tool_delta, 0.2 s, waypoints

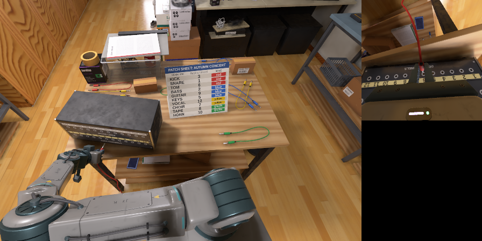R -397 796 388, 8 80 60, -99 -1 15, 13. Base. Head -17 54. Camera 1609, 0 81 59, 100 0 0

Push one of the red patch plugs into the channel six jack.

R500500500500500500487 B500500500
